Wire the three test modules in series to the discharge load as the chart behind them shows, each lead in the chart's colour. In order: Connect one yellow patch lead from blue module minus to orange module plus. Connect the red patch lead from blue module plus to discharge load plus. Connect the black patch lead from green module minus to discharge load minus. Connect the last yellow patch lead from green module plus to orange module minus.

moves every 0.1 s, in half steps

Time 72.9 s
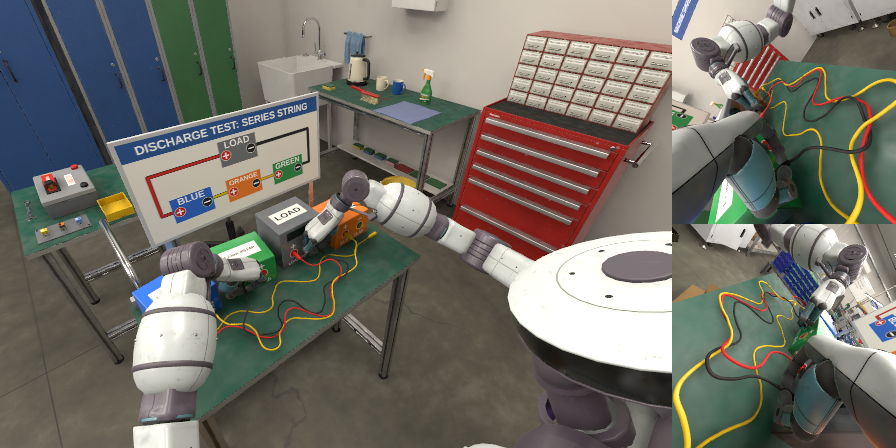C537 R486682454481595524422501437000t526546633i529569636m509556578e615669440 L435680411479593530418500443000t529456633i528430635m509444579e440667281

L497502500t498491496i501510495
L499502499t500497499i502505498
Lt501500500i502501500
Lt500501500i501500499
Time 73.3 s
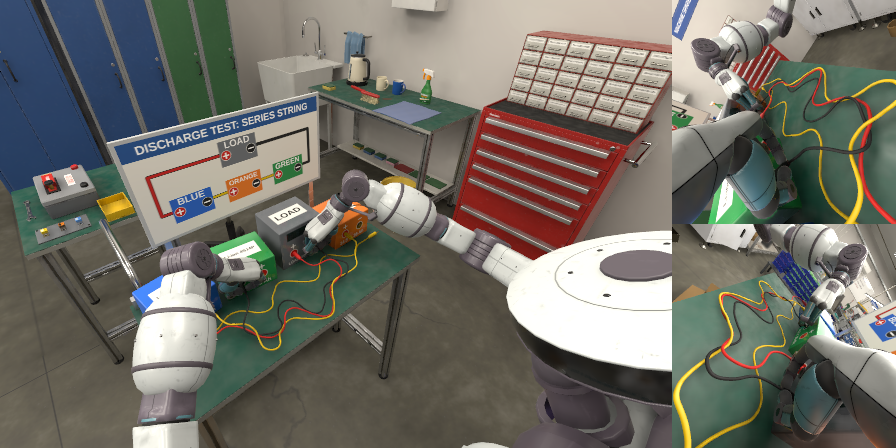C537 R486682454482595523422501437000t526546633i529569636m509556578e615669440 L435680410479593530418500443000t529456633i528429636m509444579e440667280

Lt500501500i501499499
Lt500501500
Lt500503500i501497500
Lt499507501i500493500m500501504
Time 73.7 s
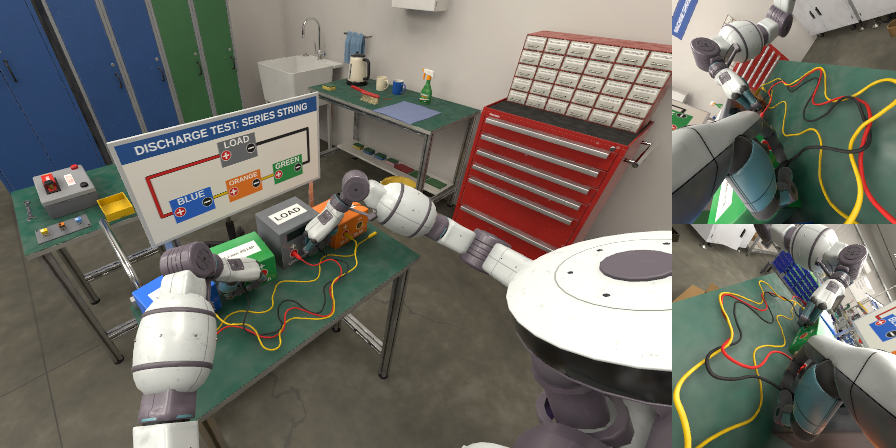C537 R486682454482595523423501437000t526546633i529569636m509556578e615669440 L435680410479593530418500443003t529459633i530426635m509444579e440667280

Lt497508501i499492500m500501508
Lt496504500i497495500m500502509
Lt497499500i498499500m500500509
Li498501500
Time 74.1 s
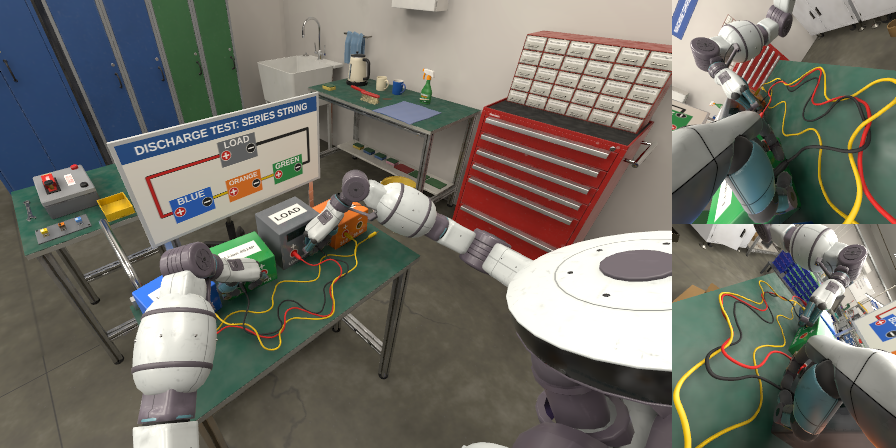C537 R486682454482595524423501437000t526546633i529569636m509556578e615669440 L435680410479593530418500443010t525464633i527420635m509446590e440667280

Lt499498500m500499504
L501500499496498496500
L503498497493496493500
L504498498490494493500
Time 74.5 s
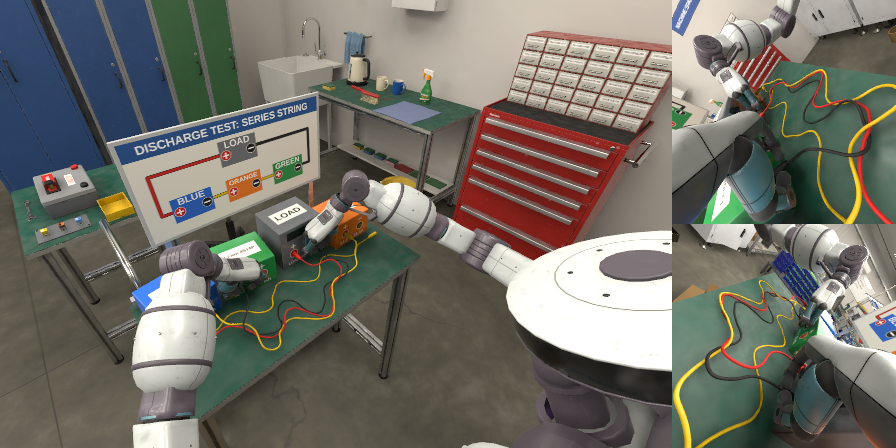C537 R486682454482595524423501437000t526546633i529569636m509556578e615669440 L435680410481595526419500441009t524462633i526421635m509445592e440666281

L504498498490494493500
hold
L500500500
hold
Lt500498500i500503500
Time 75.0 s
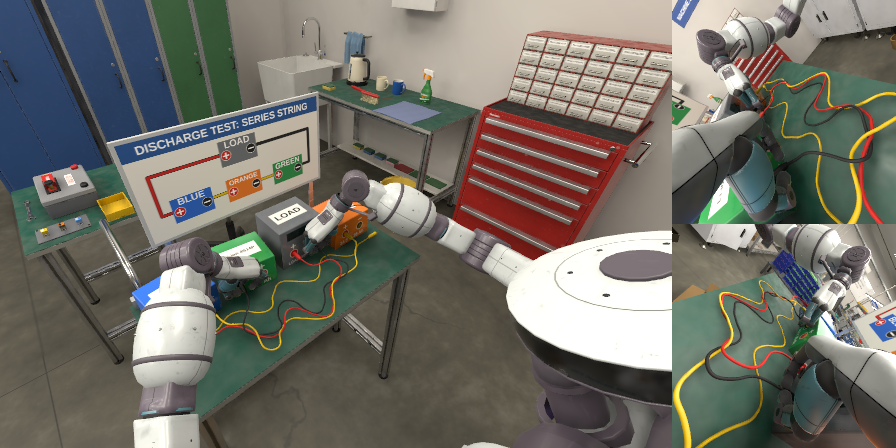C537 R486682454482595524423501437000t526546633i529569636m509556578e615669440 L436680410483596522420500440009t524462633i526421635m509445592e440665283

Lt500496500i501505500
hold
Lt500497500i501505500
Lt500497500i500505500
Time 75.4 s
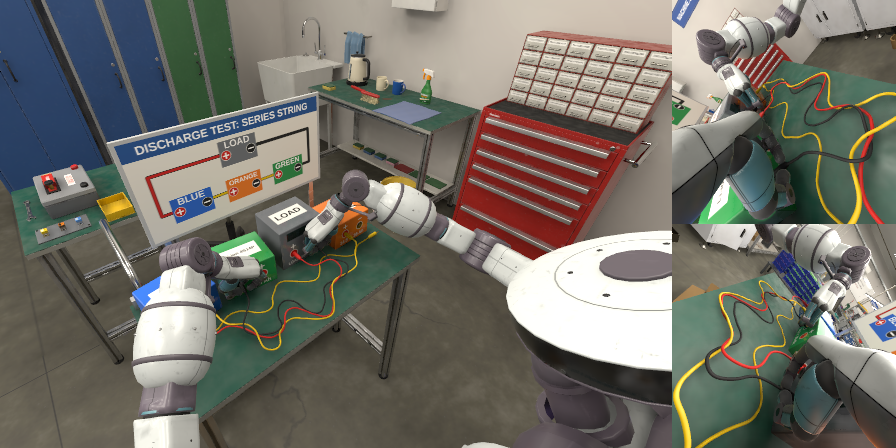C537 R486682454481595524423501437000t526546633i529569636m509556578e615669440 L436680410483596522420500440002t524459633i527427635m509445592e440665283

Li500505500
Lt500501500i499500500
Lt500498498i500502498m500500499
Lt500495497i501505497m500501496
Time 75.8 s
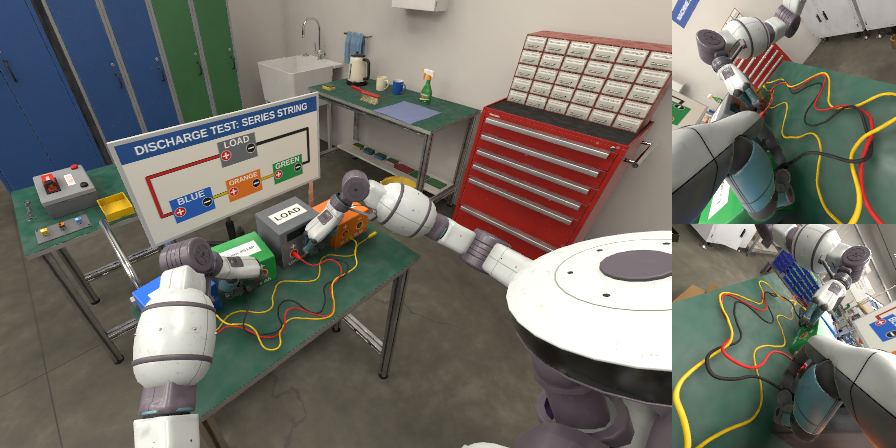C537 R486682454481595524423501437000t526546633i529569636m509556578e615669440 L436680410483596522420500440001t524458633i527429635m509445592e440665283

Lt501492496i502507496
Lm500500496
Lt501492497i501507497m500500496
Lm500500496
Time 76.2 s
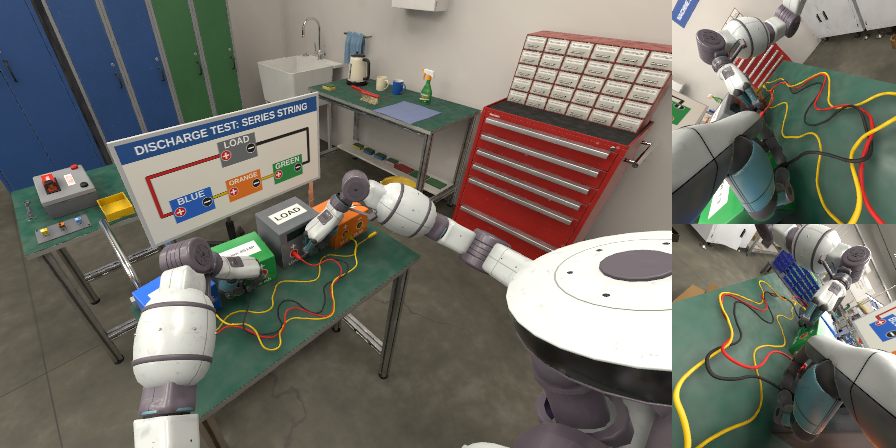C537 R486682454482595524423501437000t526546633i529569636m509556578e615669440 L436680410483596522420500440000t524457632i528430635m509446586e440666283

Lm500500496
Lm500500496
hold
Lm500500496
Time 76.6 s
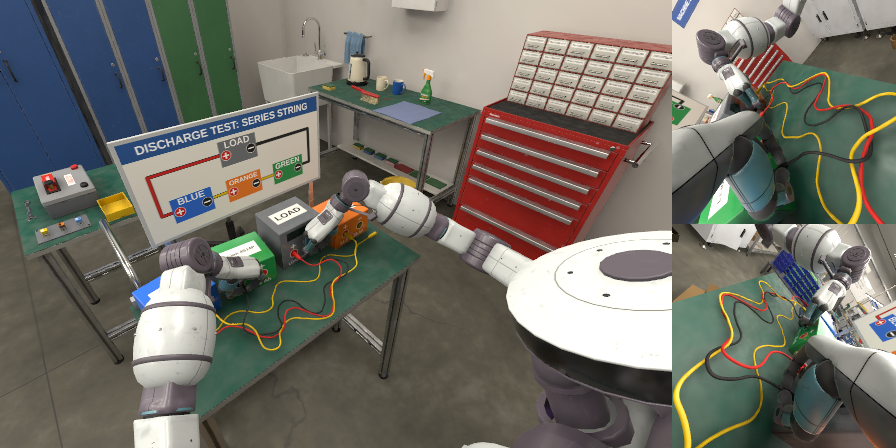C537 R486682454481595524423501437000t526546633i529569636m509556578e615669440 L436680410483596522420500440000t524457633i527430635m509446582e440666283

Lt501488495i502512494m500499497
Lt502484492i503515491
L499500501i503516491m500499499
L496500504499502499500t502483492i503517491
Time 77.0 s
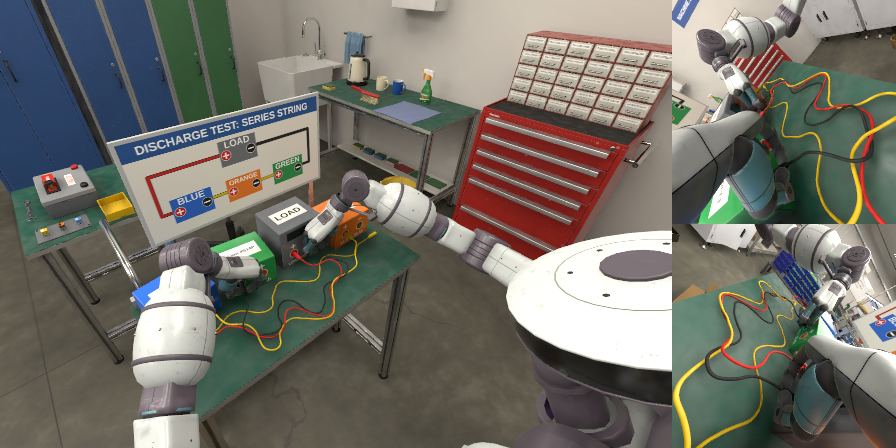C537 R486682454482595524423501437000t526546633i529569636m509556578e615669440 L436680410483596522420500440000t525456633i530431635m509445579e440665283

L496500507t502483492
L493502507500502500500
L492502509i502516490
L490502510500502500500
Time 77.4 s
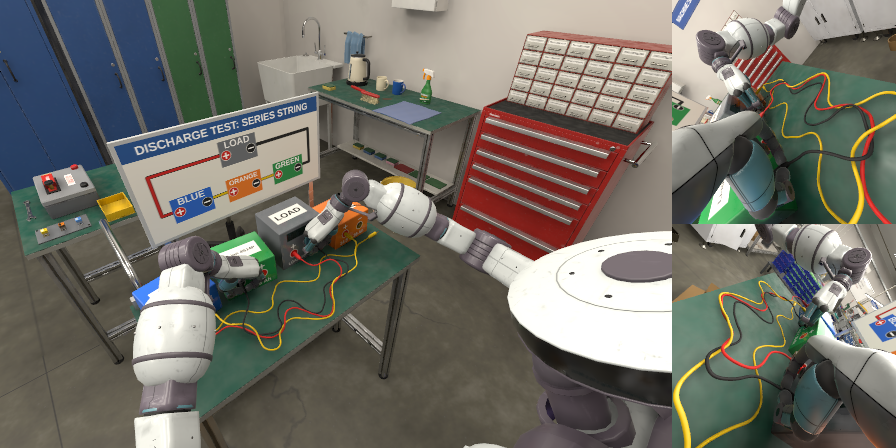C537 R486682454481595524422501437000t526546633i529569636m509556578e615669440 L435680410484596522419500441000t525456633i528431635m509444579e440665284

L489504512500502500500
L490504510500502500500
L489502509
hold
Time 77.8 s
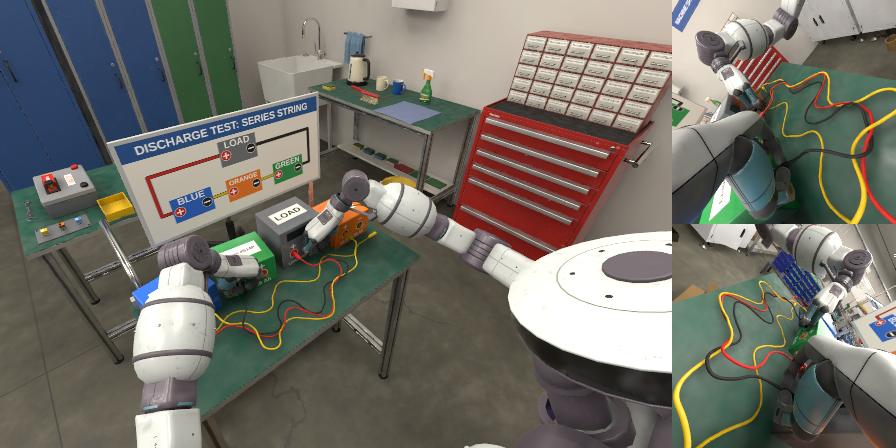C537 R486682454481595524422501437000t526546633i529569636m509556578e615669440 L435680411484596523418500442000t526456633i528431635m509445579e440665285

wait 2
L494502503
L497502500
L500500497
L503500494
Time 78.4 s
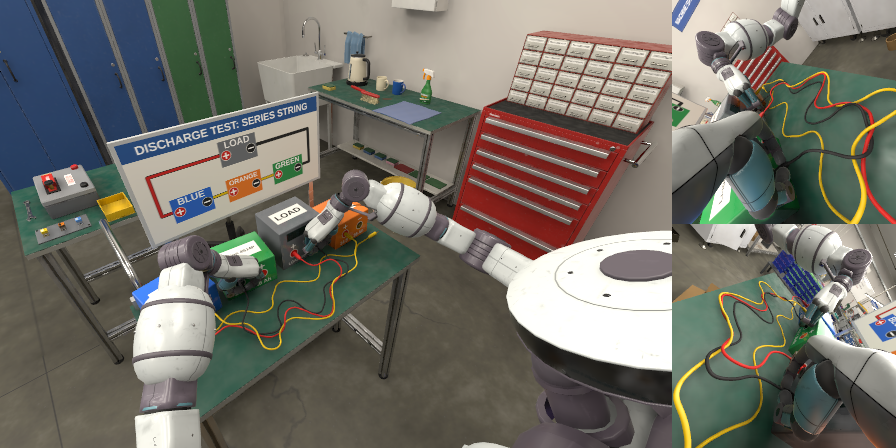C537 R486682454482595523423501437000t526546633i529569636m509556578e615669440 L435680411484596523419500442000t525456633i527431635m509445579e440665285

hold
L501500496
hold
hold
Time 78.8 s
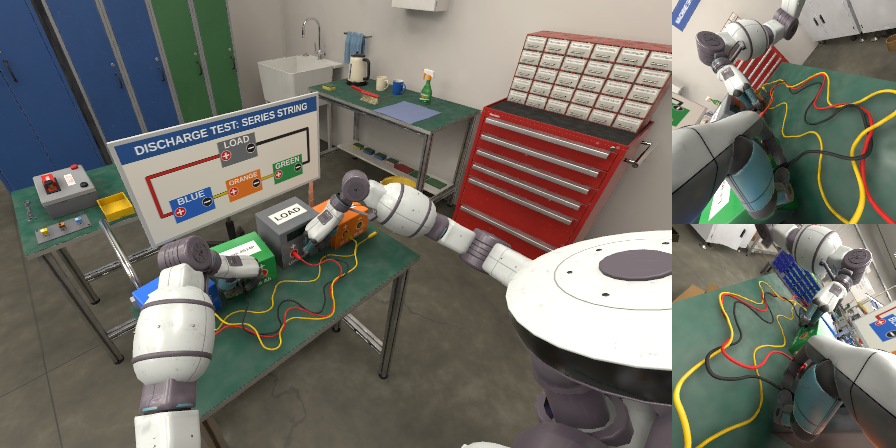C537 R486682454482595523423501437000t526546633i529569636m509556578e615669440 L435680410484596523419500442000t524456633i527431636m509445579e440665284

R499500501t501516491i502483489m500500501 L500500500t502491496i502509495
Rt499507495i500493494m500499506 Lt501500500i500501500
R501500501t499496499i499505498m500498512 Lt500501500i500499500
R503500500t499493500i499509499m500500510 L501502499
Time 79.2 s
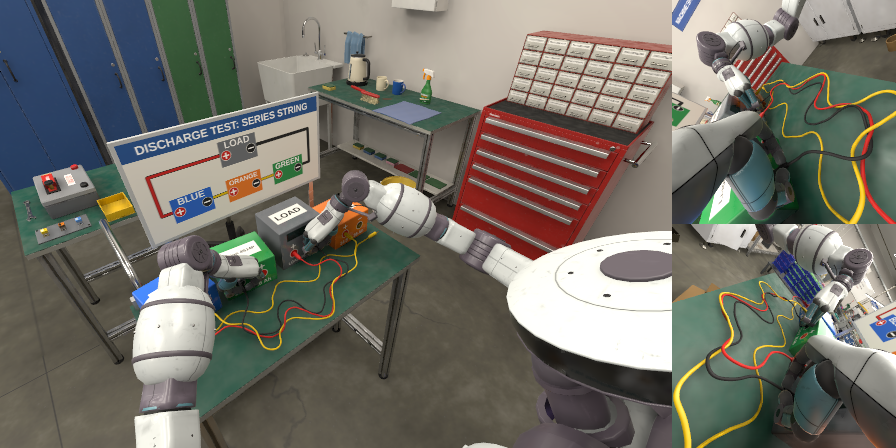C537 R486682454481595524423501437000t525545632i527571635m509555584e615669440 L435680410484596523419500442000t524458633i527429636m509445579e440665285

R504500496t499492501i498510499m500501508 L503502494t500501499i500499499
R505498491i498507501m500500504 L507498490t500501500
R509492487499504501500t500498500i500502500m500499503 L509492487500496497500t500505500i499495500m500500501
R515486484499510501500i500499500 L514484485498488496500t500506500i499492500m500501506
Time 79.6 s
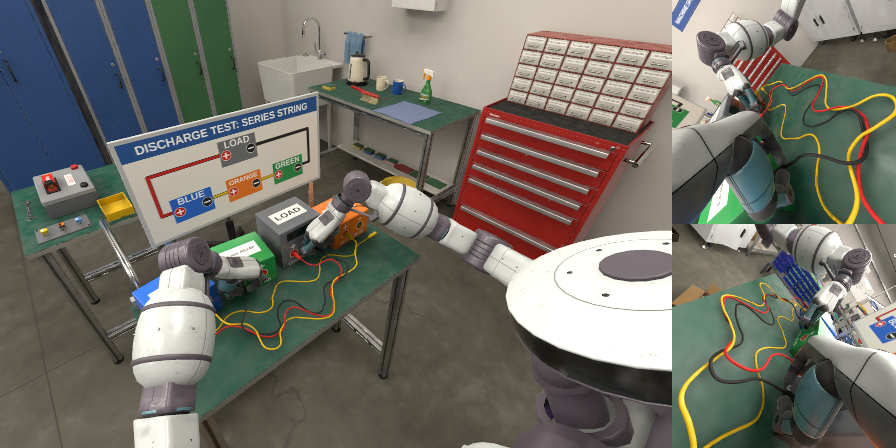C537 R487682453481595524422500437010t524537633i526580635m509555592e617670440 L436680409484596522419501441003t524459633i527428635m509445579e440666283

R522480477500518500500i500499500 L520476478500480494500t500504500i499493500m500500507e492496468
R529472472500524500500t500498500i500501500 L524470471500474492500t500501500m500500507e491494456
R538468470500528500500t500495500i499505500 L521466460500470492500t500499500m500500507
R546466474500530500500t500491502i499508500 L518464454500468489500t500501500i500498500m500501506
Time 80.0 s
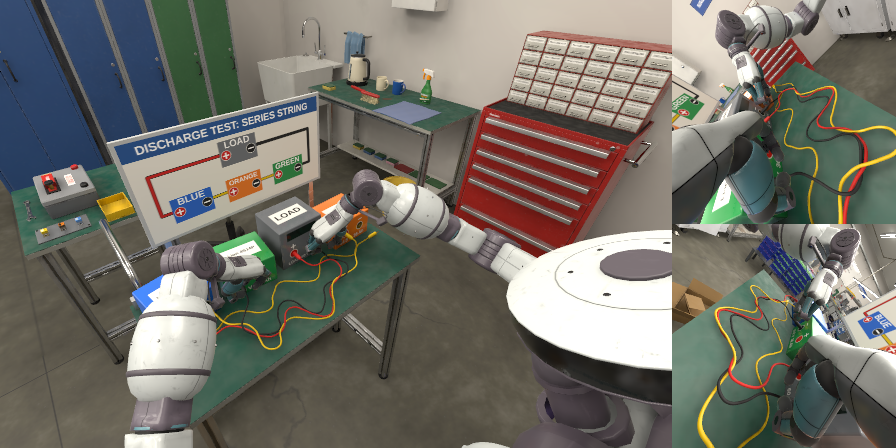C537 R493676448485595527413500451011t524536633i526581635m509554593e624669440 L441674403485597519431504427010t524463633i526421635m509445588e438665274

R546474485500530500500t500489502i499510500 L507474454500466489500t500505500i499495500m500501505
R542482498497530500500t499489503i498511503 L494482459498466487500t500509502i499492500
R536490506497530500500t498489508i498509507e537490504 L486488465498466487500t500511502i499490500
R533494511499530499500t496490513i497511514 L482496470497466489500t500511503i498489503
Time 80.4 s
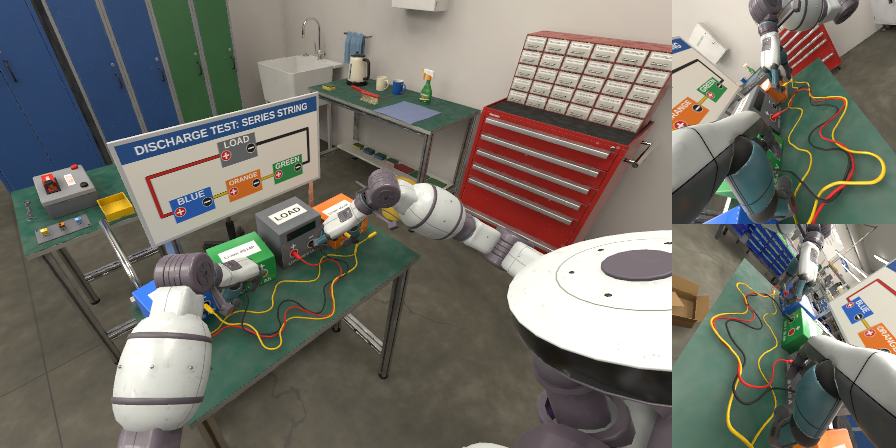C537 R503672446491595529404499472031t523523637i524594638m509554593e632668441 L441669393490598515452508412021t524471634i525413635m509446593e437664263

R535498516500530500500t498491514i498507515 L476498470498466490500t497511508i498492507
R539500523500532500500t502491511i499511512 L469496466500466489500t497510513i497489514
R542500525500532500500t503491506i500507505 L466498463500466489500t498509515i498490516
R543498527500530500500t503488503i500512502 L463502460498466490500t501510511i499493510
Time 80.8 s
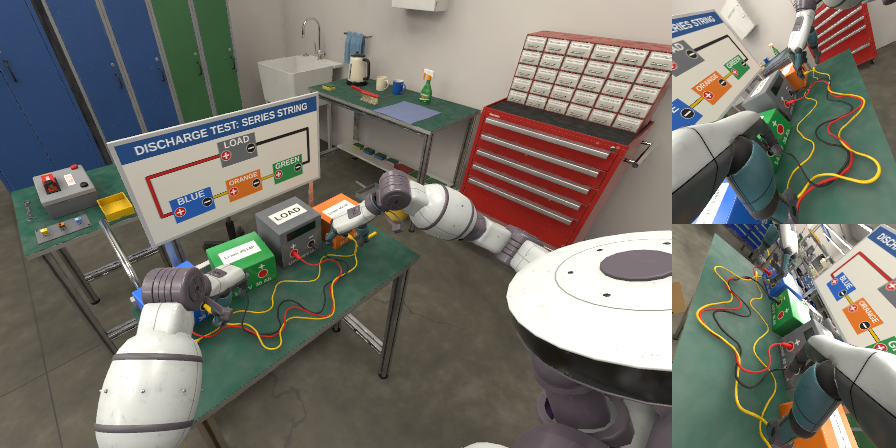C537 R511671451498595530400499495050t523510653i522607655m509554593e640667441 L435669386494599512477510403042t521484647i522398650m509446593e437664253

R543500527500530500500t501489501i500511500 L465500462498464490500i500495505
R544500529501532499500t500490500 L463500460498464490500t502504502i500497501
R544500529501532499500t497495500 L463500460498466490500e501486452
R544500529500532500500 L463500460498466490500t501501500e501484455
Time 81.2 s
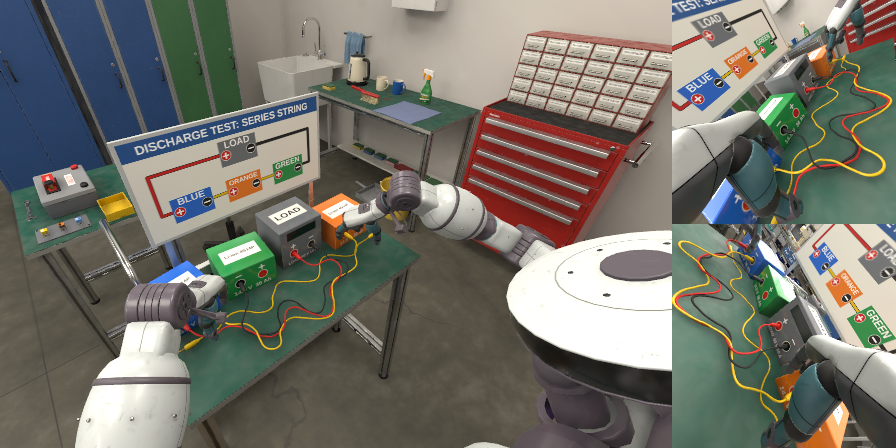C537 R521671457505595530402499518067t523498654i522618655m509554593e647666440 L428669378499599510503510401051t523491653i521393655m509446593e437662243

R543500527500530500500 L463502460498466490500t498501500
R543502527499530499500 L463502460498466490500t498500500
R538502527499532499500 L462500462498466490500
R532502524501532499500 L463500463498466490500
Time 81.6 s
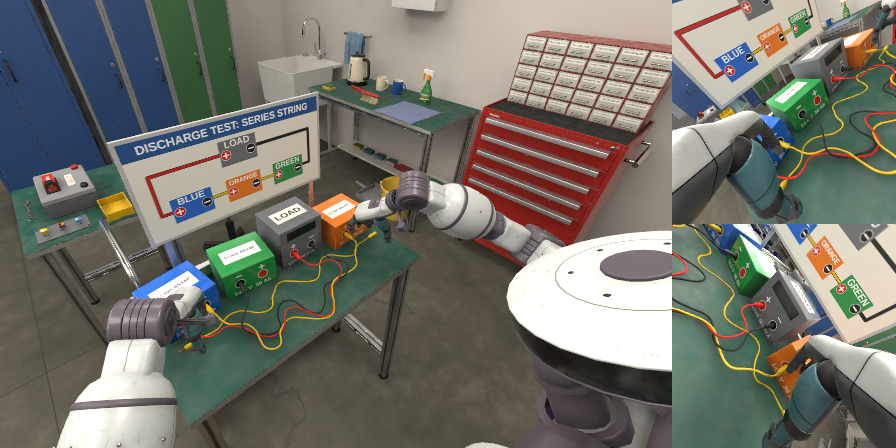C537 R530671462511596527408499540068t521498654i522618655m509554593e652665440 L420669369505599509529508405051t522491653i521393655m509446593e438660235

R525504520501530499500 L469502469498464490500
R523510519500530500500 L475504474498464490500
R531522529500530500500 L478508480498466490500
R538534538501530499500e522500493 L481514482498468490500
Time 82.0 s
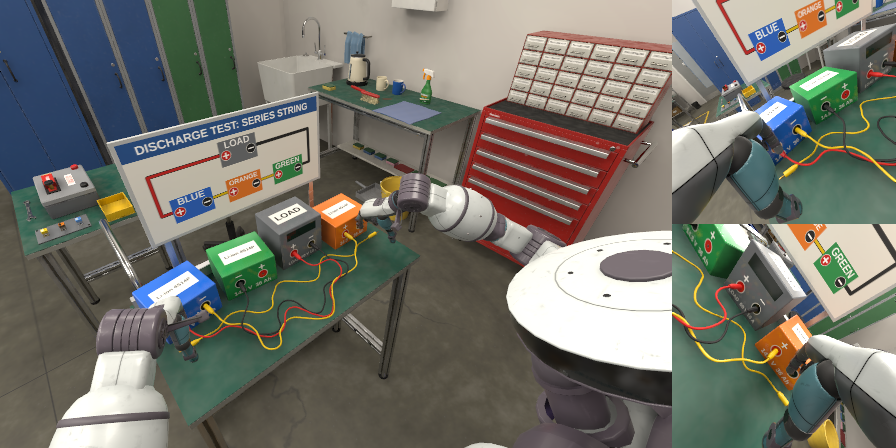C537 R536674467517596524420499560068t521498654i522618655m509554593e654666439 L414670363510599511553504415051t521491653i521393655m509446593e439658230

R533540538501528499500 L478532485498476493500
R520538529500524500500 L477550490498482496500
R509532517500516500500 L484552496498488496500
R503520511501510499500 L493538505500494497500
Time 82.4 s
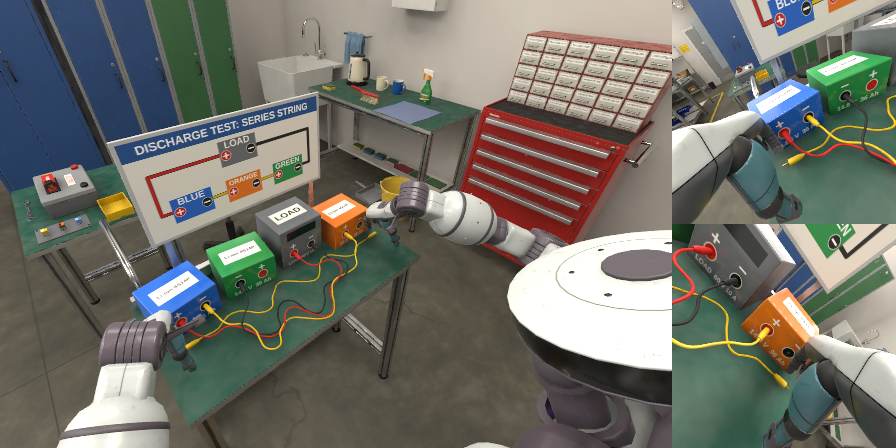C537 R542682473521596520431499573068t521498654i522618655m509554593e657667438 L410678361513598511565500424051t521491653i521393655m509446593e440661227

R503508506 L500516506500498500500
R501502501500502500500
hold
hold
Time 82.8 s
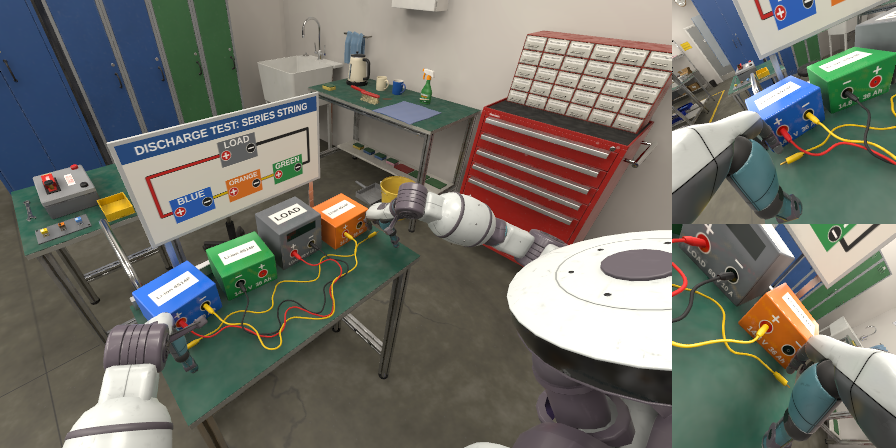C537 R542683474521596520433499574068t521498654i522618655m509554593e656668437 L410680362513598512566500425051t521491653i521393655m509446593e440662228

R493504499497500497500 L502506504500498500500
R489508498496500496500 L503512508
R489514498496500496500 L505518510500498500500
R491518498498502496500 L505520507e500502500
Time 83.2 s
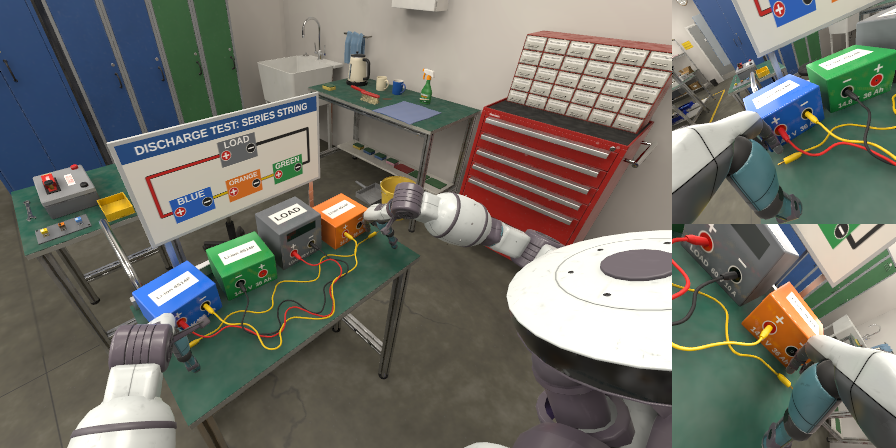C537 R540684474524596518433503574068t521498654i522618655m509554593e654668438 L411683363513598512567500425051t521491653i521393655m509446593e441663229

R494518497 L504518504
R497514497499500499500 L501514501499498501500
R504508496 L506508497497498503500
R510502490499500501500 L512502492495500506500
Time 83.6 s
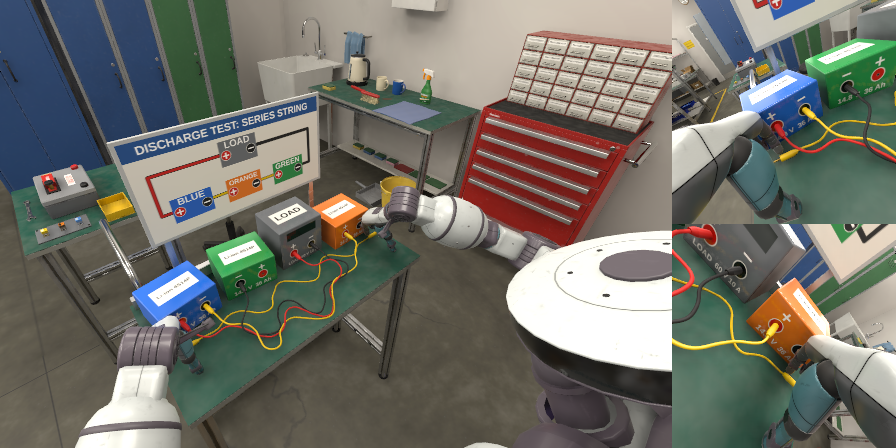C537 R540687473525595517434504575068t521498654i522618655m509554593e653670438 L412686363512599511567500426051t521491653i521393655m509446593e441663228

R516500480499500504500 L518500487490500510500
R520500472496500504500 L525500482488500513500
R523500472496500504500 L528498482488500516500
R522500474497500503500 L526498483486500515500
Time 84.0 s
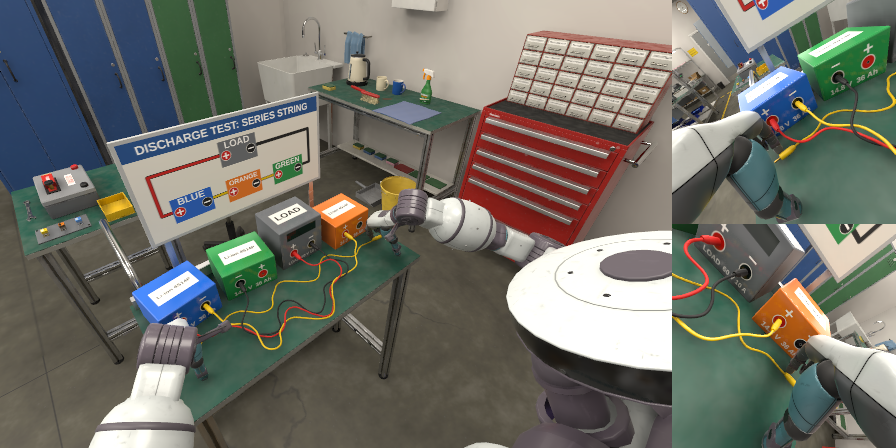C537 R544687468522596515433503575068t521498654i522618655m509554593e658670436 L416686360503600504567501426051t521491653i521393655m509446593e441662227

R516500480497500503500e523492496 L522502488489500512500
R509500487t500499500i500498500e514492499 L514500491493502507500t500498500i500502500
R503492497t500503499i500495500 L506494497t500496499i500505497
R497486503500502500500t500506500i500492500 L497488503497498500500t501493494i501509491
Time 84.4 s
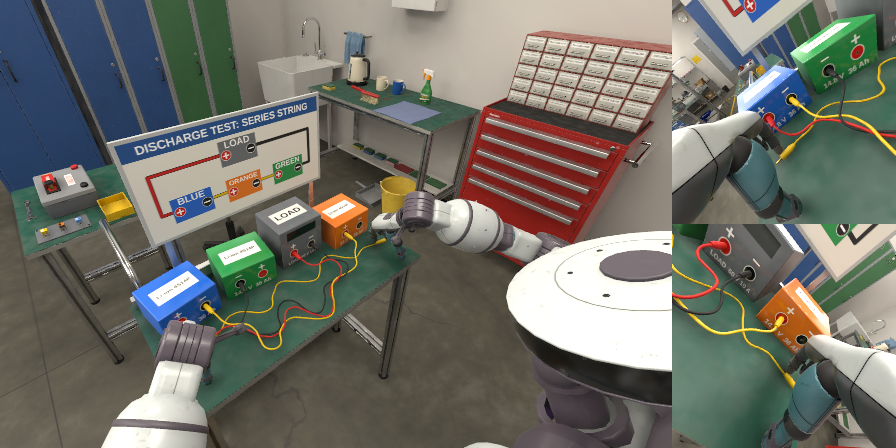C537 R546687465521597514433503575067t521498654i522616655m509554593e662669436 L419685357497600498567501426049t522490653i521395654m509446593e440661227

R493486510503510500500t500510500i500490500 L492488506500492503500t502490485i502510485
R491494516506518500500t500511500i500489497 L487490505503484508500t503489481i503509484
R491500522508524500500t500510498i500489491 L487496502505478513500t501493486i502509490
R490504523511528500500t500509494i502490486 L487500502506474514500t500493493i501509495
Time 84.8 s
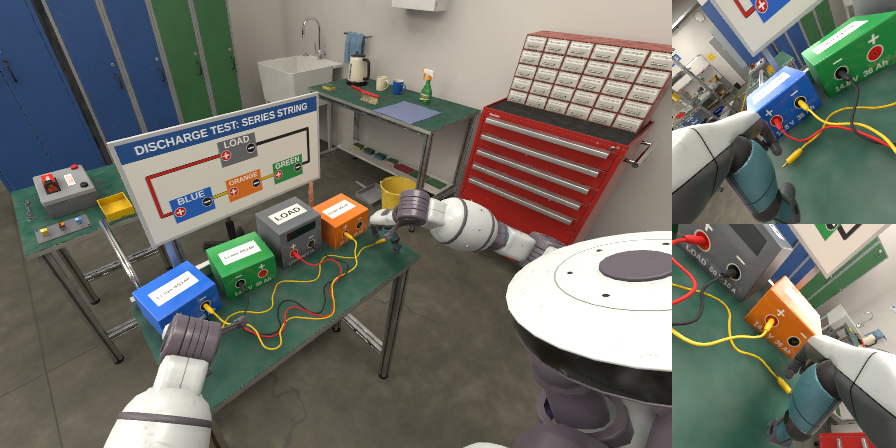C537 R545685468522596515442500582047t522510653i522601651m509554593e656670437 L416683358492600500574505433029t524477635i524408636m509446593e440662230

R491506519508526500500t502509487i503491484 L487504502506472514500t499492498i501510499
R492504514507518498500t502510483i502491489 L486506503506470514500t500490499i501506499
R497502509504510498500t502508486i502491495 L489504503505470515500i501505500e501514523
R500502503503504500500t500508492i501490499 L489502503505472515500t501494500i501504500
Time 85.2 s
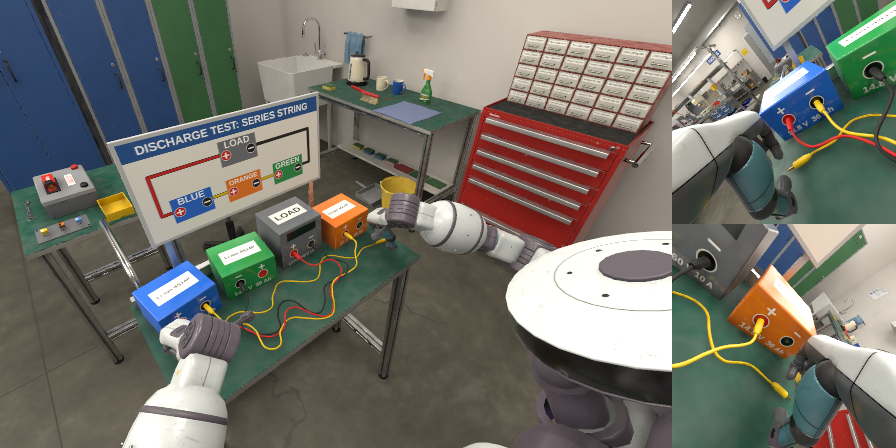C537 R543686471525595516455497589028t524523637i525589636m509554593e651672437 L413684359482598501586516451015t524467633i526418635m509446593e440665233

Rt500509497i501493500 L490502502503478514500t500503500i500501500
Rt500509499i501495500 L492504500502482510500t500502499i500503499m500500499
Ri501496500 Lt500502500i500501500m500499500
Rt500505500 Lt500497500
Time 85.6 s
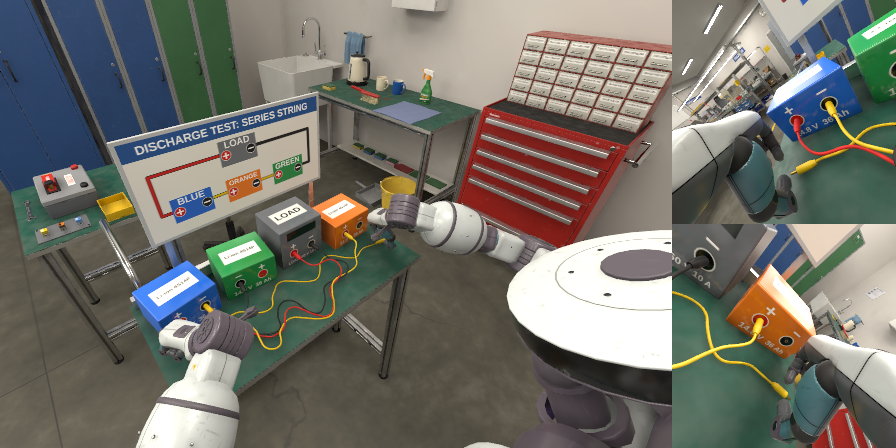C537 R543686471525595517455496589015t524533634i526581636m509554593e651672437 L411684359476597501590523463014t524467633i526421635m509446592e441668237

Rt500501500i500498500 Lt500496501
Rt500501500 Lt500496500
Rt500502500 L499500501501500501500t500499499i500503499
Rt500500499i500498499 L500500503t500500499i500501500
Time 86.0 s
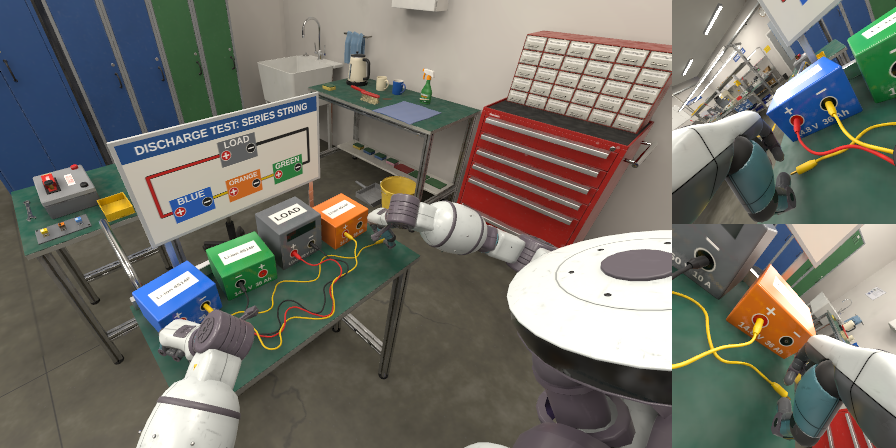C537 R543686471525595517455496589011t524535634i526579635m509554593e651671437 L411684359475597501590524463010t524463633i526421635m509445593e441668237

Rt500501500i500499500 L505504507499498499500
Rt500500499 L508506515494496497500t500497499i500502499m500500498
Rt500503499i500498499m500500498 L511508524493494496500t500498501i500499500m499500500
Rt500501500i500501500m499500500 L512510528493492496500
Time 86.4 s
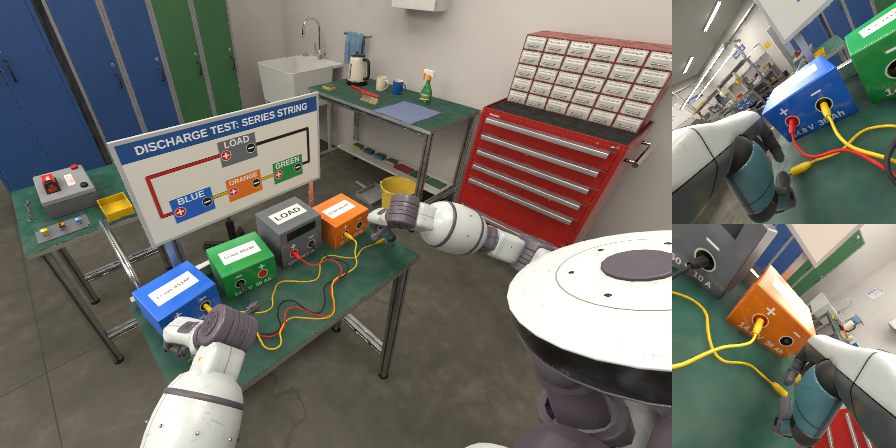C537 R543686471525595517455496589010t524536633i526578635m509554593e651671437 L413685362477597498591521464008t524462632i526423634m509445592e440670243

Rt500502500i500501500 L511518524493492496500t500500501m500500501
Rm500500501 L509520519494494497500
L506520511496496499500
L502516504t500499500i500501500
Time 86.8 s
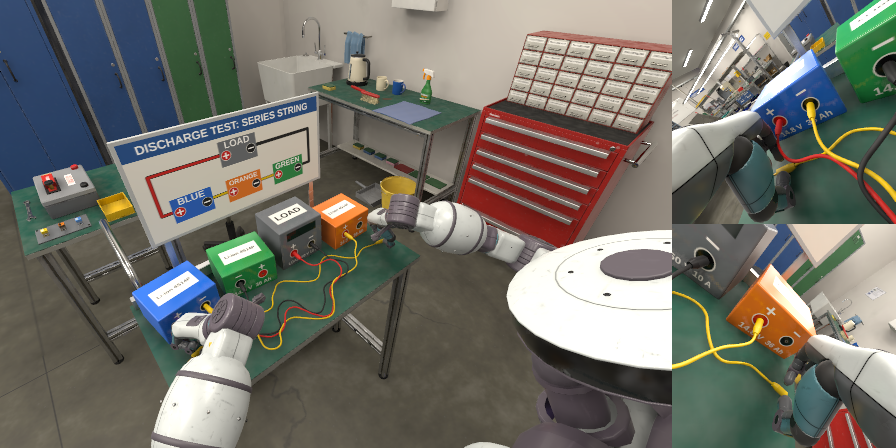C537 R543686471525595517455496589008t524538633i526579635m508554593e651671437 L414689366479598493593518468008t524462633i526421635m509445592e441673251

L499510501
L500504500t500497499i500502499m500500499
L505502494500502500500t500498500i500502500m500500501
L512502490497504500500i500501500m500501500
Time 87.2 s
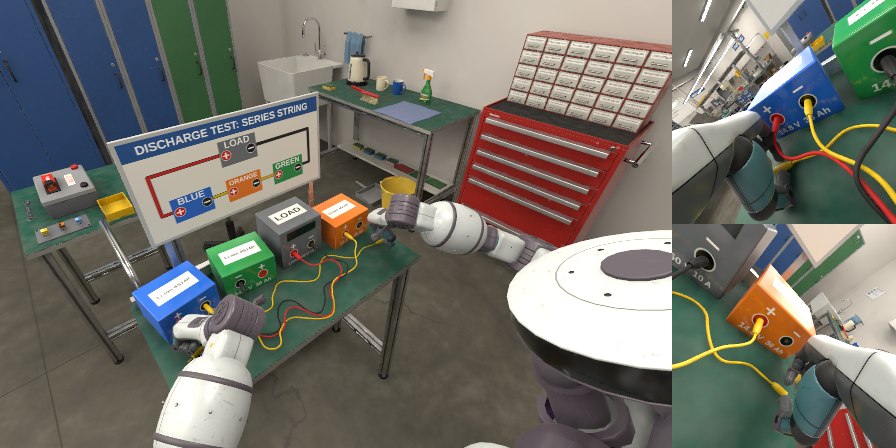C537 R543686471525595517455496589008t524538633i526579635m509554593e651671437 L415691366479598493593517468005t524460633i526423634m509445592e441673250

L520500481494506497500t500497499i500503499m500500497e495490482
L526500475493508496500t501495498i501506498m500501496e495488476
L529500472493508496500t501495498m500500496e498490473
L529500475494508497500m500500497
